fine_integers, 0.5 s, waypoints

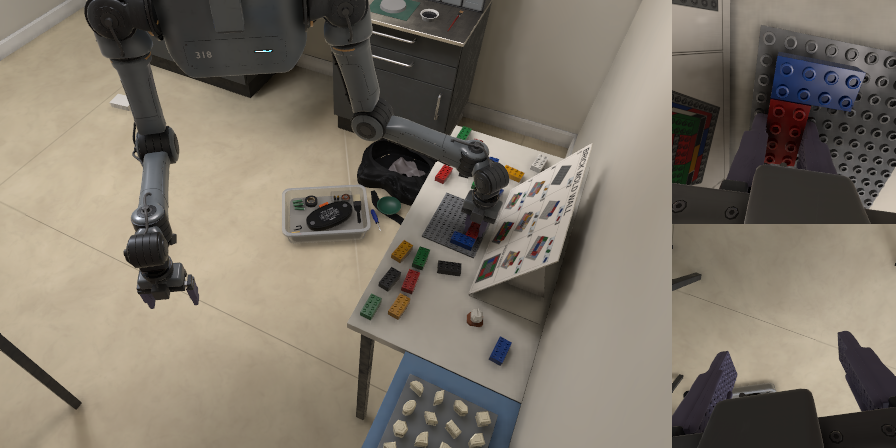R 469 -205 119, 0 0 -100, 0 -100 0, 94. L 260 607 28, 0 0 -100, -57 -82 0, 30. Base. Camera 1117 143 1193, -62 5 -79, 9 100 -1
46909,-20491,11887,-31409,0,-6,9400,25968,60747,2841,-29960,9371,-55,3030,0,0,0

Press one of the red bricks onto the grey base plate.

46891,-20563,11876,-31416,0,1,9400,25832,60679,2642,-29964,9373,-61,4530,-2,-11,4
